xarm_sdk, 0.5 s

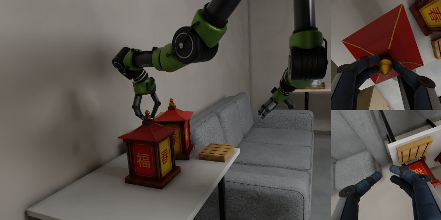R 248 -486 978, 65 -2 -76, 20 97 15, 16, tips 0 -17 145, 12 16 147, -12 16 147. L 621 -35 1065, 0 1 -100, -55 -83 0, 24, tips 0 21 146, 12 -20 146, -12 -20 147. Base. Camera 36 901 1299, 46 -86 -19, -89 -46 -8
right.set_servo_cartesian([248.0, -486.0, 977.7, 168.9, 39.2, 161.3])
right.set_gripper_position(107)
right.move_thumb(0.0, -17.0, 145.2)
right.move_index(11.5, 15.9, 146.6)
right.move_middle(-11.5, 15.9, 146.6)
left.set_servo_cartesian([620.6, -34.8, 1065.2, -179.7, 0.2, -33.7])
left.set_gripper_position(164)
left.move_thumb(0.0, 21.3, 145.6)
left.move_index(11.5, -20.4, 146.2)
left.move_middle(-11.5, -19.9, 146.8)
base.move(0.0, 0.0, 0.0)

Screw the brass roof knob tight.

right.set_servo_cartesian([248.1, -485.9, 977.8, 168.9, 39.1, 161.4])
right.set_gripper_position(106)
right.move_thumb(0.0, -16.6, 145.2)
right.move_index(11.5, 16.3, 146.6)
right.move_middle(-11.5, 16.4, 146.6)
left.set_servo_cartesian([621.6, -34.5, 1065.4, -179.9, -0.3, 27.2])
left.set_gripper_position(172)
left.move_thumb(0.0, 22.1, 145.6)
left.move_index(11.5, -20.8, 146.2)
left.move_middle(-11.5, -20.4, 146.8)
base.move(-0.2, 0.0, 0.0)
